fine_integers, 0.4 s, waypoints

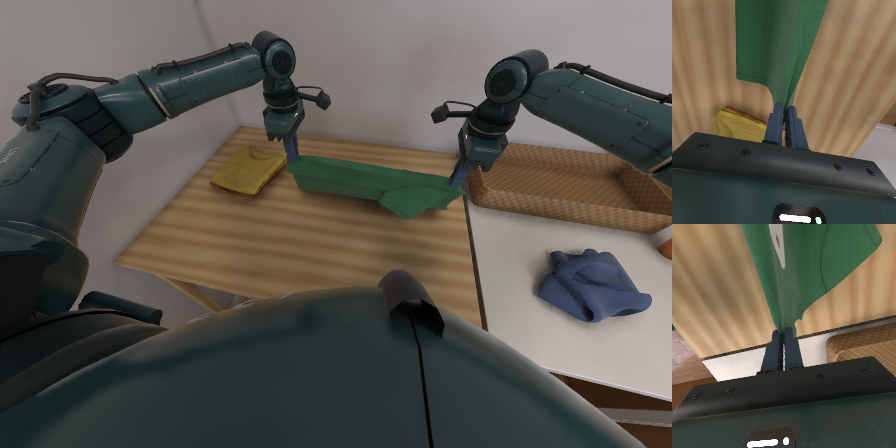R 545 -150 932, 3 1 -100, 100 1 3, 5. L 540 240 932, 3 0 -100, -100 -1 -3, 6. Base. Head 14 53. Camera 101 18 1275, 59 15 -79, 25 -97 0
54506,-14970,93151,21979,22181,404,471,54043,24030,93213,-22185,21956,-407,622,0,0,0,2482,9187

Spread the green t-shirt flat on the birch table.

53876,-14923,91951,21635,21829,1149,656,53413,24077,92013,-21807,21576,-1193,607,-30,-26,-1,2483,9184
